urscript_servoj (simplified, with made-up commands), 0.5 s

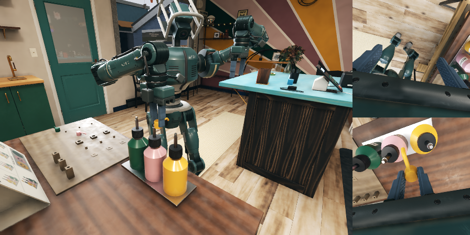R joints 87 44 -70 75 84 -107 99, 543 -303 1081, -1 2 -100, 93 36 0, 25. L joints 128 38 -101 103 -59 96 -88, 401 142 1194, 0 0 -100, 47 -88 0, 110. Torso joints 434. Base. Camera 1031 -466 1307, -84 39 -38, 42 91 2
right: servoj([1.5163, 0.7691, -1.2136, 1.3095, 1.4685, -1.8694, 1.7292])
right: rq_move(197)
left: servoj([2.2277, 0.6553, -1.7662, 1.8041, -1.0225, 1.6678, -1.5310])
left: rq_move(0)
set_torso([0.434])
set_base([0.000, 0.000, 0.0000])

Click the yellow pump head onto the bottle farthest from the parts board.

right: servoj([1.5368, 0.6320, -1.2267, 1.1530, 1.4261, -1.8498, 1.7181])
right: rq_move(252)
left: servoj([2.2271, 0.6561, -1.7661, 1.8038, -1.0220, 1.6677, -1.5318])
set_base([0.000, 0.000, -0.0002])
